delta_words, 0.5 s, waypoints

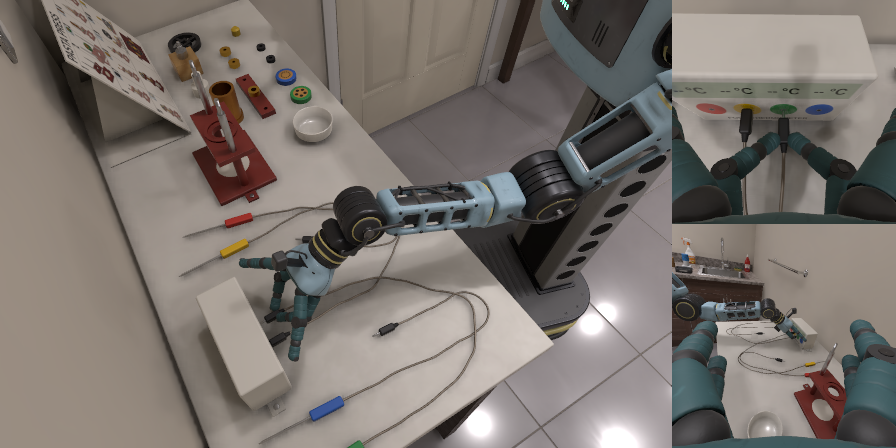R -84 409 833, 10 7 -99, -97 -20 -11, 112, tips 19 -66 131, 19 66 131, -19 66 131, -19 -66 131. L -140 695 298, -67 64 -39, -50 0 86, 112, tips 19 92 115, 19 -92 115, -19 -11 129, -19 11 129. Base. Camera 757, -4 83 56, 100 5 0

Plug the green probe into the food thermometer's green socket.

R left 1 near 1 tipaway 0 L left 10 down 3 near 6 tipaway 0t500500499i500500500m500519490r500481490 B500500500
